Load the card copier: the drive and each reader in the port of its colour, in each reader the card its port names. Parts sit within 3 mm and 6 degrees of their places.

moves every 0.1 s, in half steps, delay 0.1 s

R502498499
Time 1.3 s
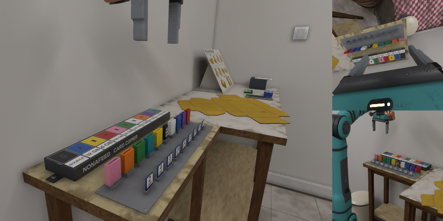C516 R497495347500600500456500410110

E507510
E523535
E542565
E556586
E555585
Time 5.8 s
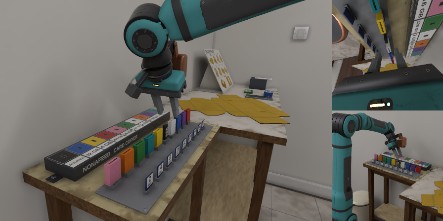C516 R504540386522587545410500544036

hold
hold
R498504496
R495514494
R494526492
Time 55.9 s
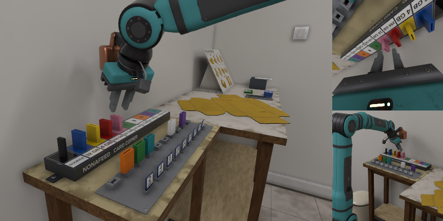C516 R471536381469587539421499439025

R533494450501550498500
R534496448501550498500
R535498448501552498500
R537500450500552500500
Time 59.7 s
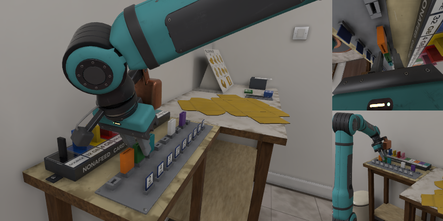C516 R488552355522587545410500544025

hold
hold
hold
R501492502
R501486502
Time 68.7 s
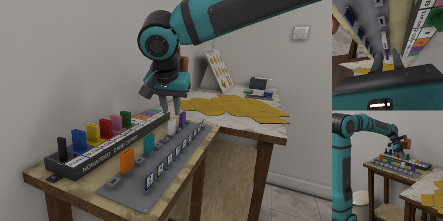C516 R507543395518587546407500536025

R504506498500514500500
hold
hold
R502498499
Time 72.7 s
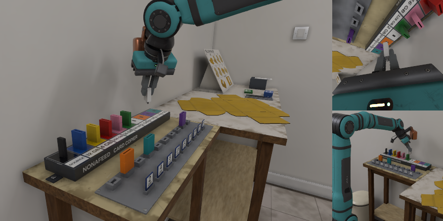C516 R487530404477587544411500454011

R455506519502448501500
R463516517502448501500
R471532512500450500500
R482554507499450501500
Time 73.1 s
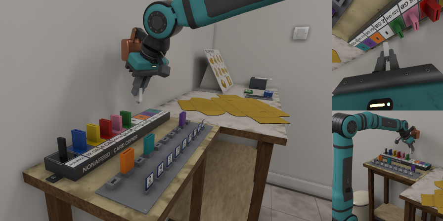C516 R479532408465587536429501429011

R491566502498452501500
R497558500500462503500
R499542498501474502500
hold
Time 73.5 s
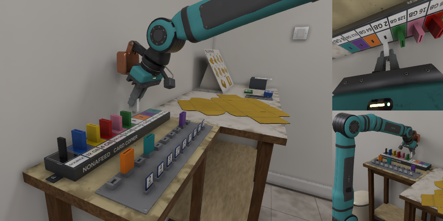C516 R476542409457587524451500413011

R501508497500494500500
R502500499
hold
hold
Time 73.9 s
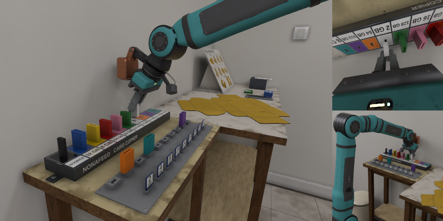C516 R476544409455586522456500410011

R502502499
R504508498
R504514498
R502516499
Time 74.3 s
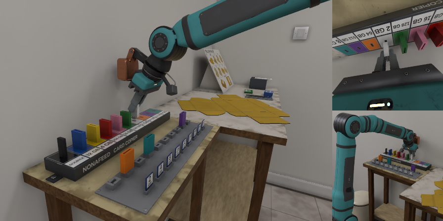C516 R476545409455587522456500410011

R502520499
R501522497
R502524499
R502522499
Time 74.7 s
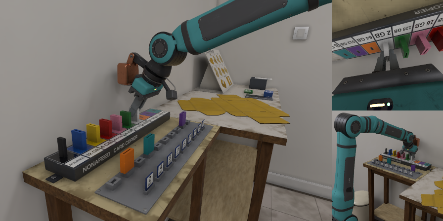C516 R476549408455586522456500410011

R502522499
hold
R502514499
R502506499
R502498499
R502492499
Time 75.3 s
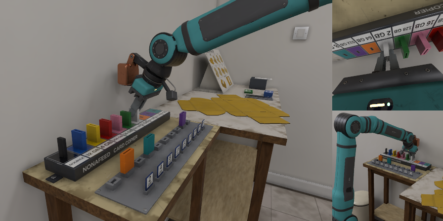C516 R476549408454586522456500410011

hold
hold
hold
R502492499500500500514
hold
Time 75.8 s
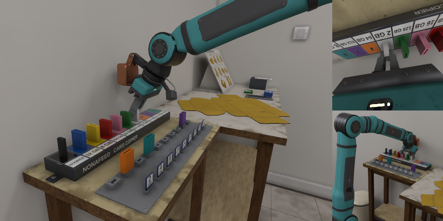C516 R476549408455587522456500410011

hold
hold
R502494499
R502490499
R502474499
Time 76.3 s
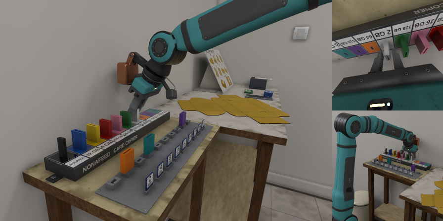C516 R476548409455587522456500410025

R502454499500504500500
R502442495500514500500
R503446487500528500500
R504462473500540500500
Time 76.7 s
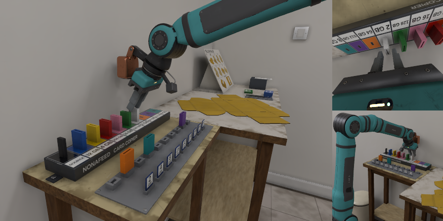C516 R476542409456587523454500411025

R506474458500548500500
R508482440500550500500
R512486423500552500500
R512490411500552500500
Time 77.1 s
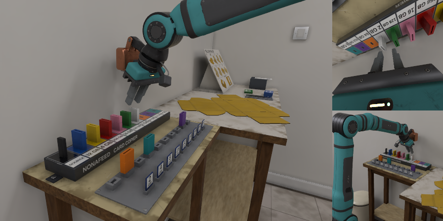C516 R477537403463587533434500425025

R513492406500552500500
R511494405500552500500
R512494405500552500500
R513496405500552500500
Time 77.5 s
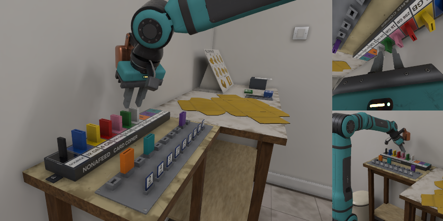C516 R479536388474587543415500448025

R513498404500552500500
R514500404500552500500
R513502405498552499500
R514504404499550498500
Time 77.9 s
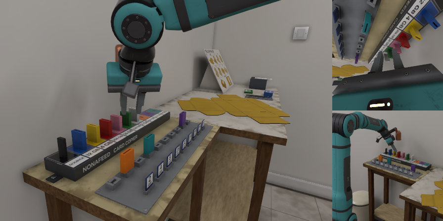C516 R480536372487586549403500475025

R513506405498550498500
R514510407498550498500
R513514414498552500500
R511522428498552500500
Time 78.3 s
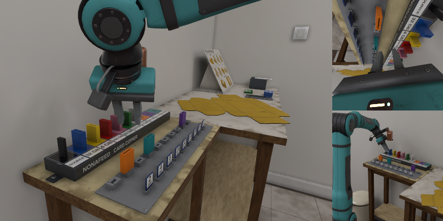C516 R482537357502586551400500504025

R508534443498552498500
R505538462498548498500
R505532480498540499500
R504520492497528499500
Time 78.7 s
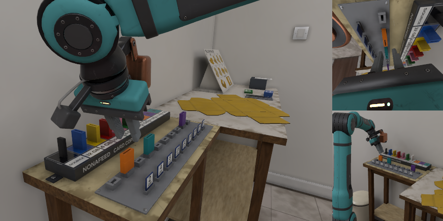C516 R484542346516586548405500533025

hold
hold
hold
hold
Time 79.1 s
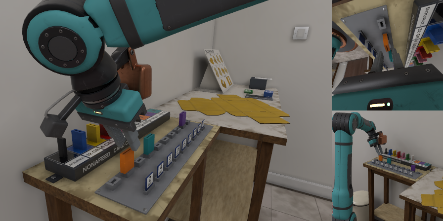C516 R484544345522587545410500544025

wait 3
R504496503
hold
hold
R503498501
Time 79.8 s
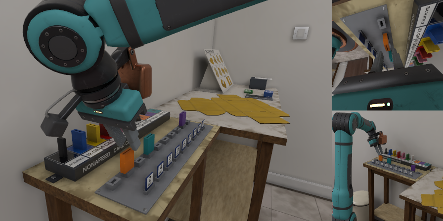C516 R484544345522587545410501544025

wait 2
R501506502
R501514502
R501528502
R501534502
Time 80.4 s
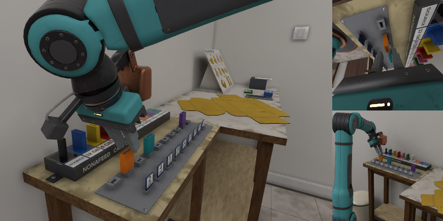C516 R484546345522587545410501544025

R503536501
R503530501
R502518499
hold
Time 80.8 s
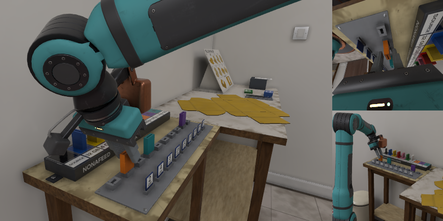C516 R484552345522587545410501544025

hold
R503498501
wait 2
R503498501500500500475
hold
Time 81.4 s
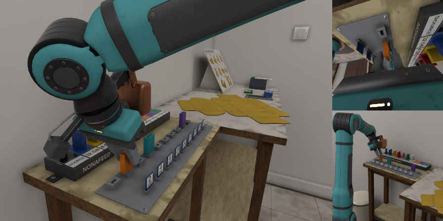C516 R484552345522587545410501544022

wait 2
R503494501
R501486502
R501466502501496502500
R501440502501490502500
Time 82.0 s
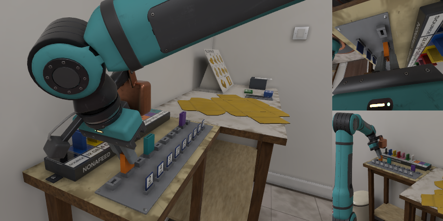C516 R484552345522587545410501544011

R503418505500480500500
R502404514500466500500
R501410532500456500500
R500428556501450502500
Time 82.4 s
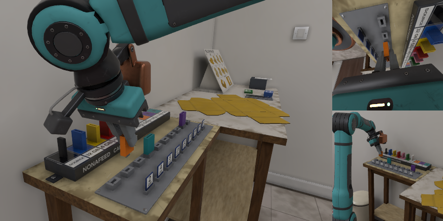C516 R483541346518587546406501535011

R499452580501450502500
R498472601500450502500
R497484614500448500500
R499488620502448500500
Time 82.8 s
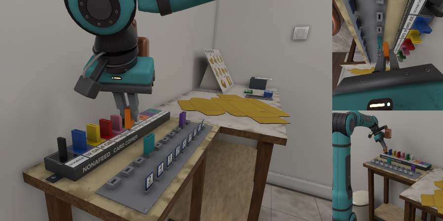C516 R483532357504587549400500508011

R498492622502448502500
R501494622502448502500
R500496623502448502500
R499496623502448502500
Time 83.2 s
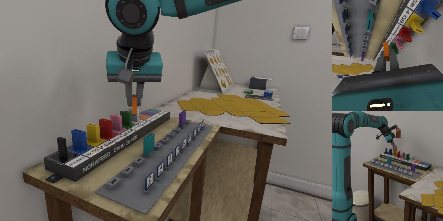C516 R482530377490587548402501478011

R498498623501448502500
R500500622501448503500
R499502622501448503500
R499504617501450503500
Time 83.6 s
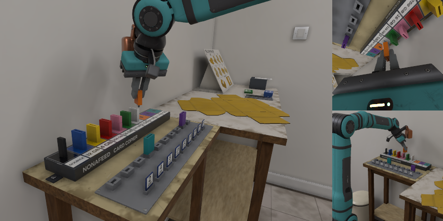C516 R482530397476587543413500450011

R498512603502450501500
R498524583502450501500
R500544557500448500500
R500562533500448500500
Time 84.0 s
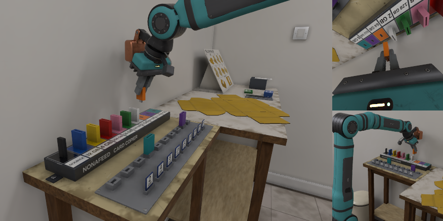C516 R481533414464587534432500427011

R501564514500456500500
R501552504501468502500
R502530499501482502500
R502512499
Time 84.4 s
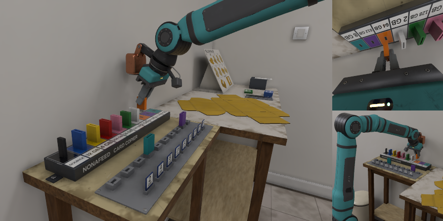C516 R481543419456587524453500412011

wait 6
R501498497
hold
hold
R500502496
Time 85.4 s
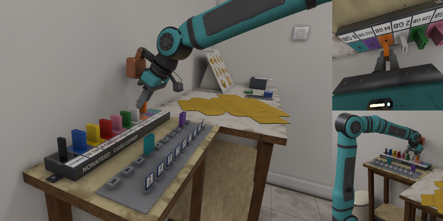C516 R481545419455587522456500410011

R500506496
R500512496
R501516497
R501520497
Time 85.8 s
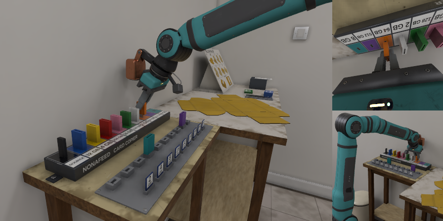C516 R481546418455587522456500410011

R501522497
R501526497
R501522497
R501524497
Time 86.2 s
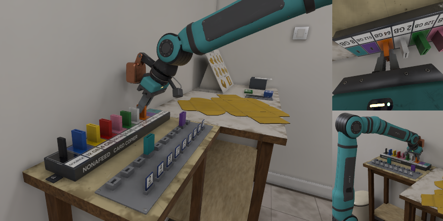C516 R481549418454586523456501410011

R501522497
R501514497
R501506497
R501498497
R501492497
hold
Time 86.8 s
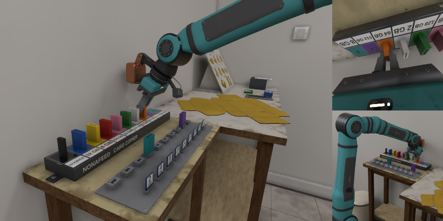C516 R481549418455586523456500410011

hold
R501490497500498500500
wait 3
R501490497500500500514
hold
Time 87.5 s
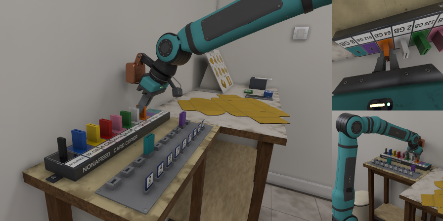C516 R481549418455587522456500410011

hold
hold
R502496499
R502490499
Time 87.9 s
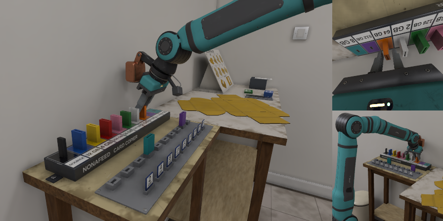C516 R481548418456587522456500410025

R502476499
R501454497500504500500
R504444498500514500500
R507446496500528500500
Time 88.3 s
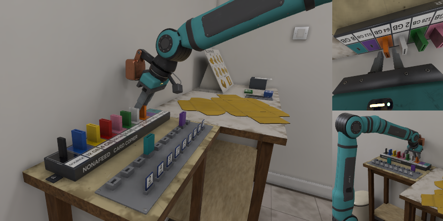C516 R481545418456587522456500410025

R514460497501540502500
R523476496500548500500
R536484496500550500500
R546488495500552500500
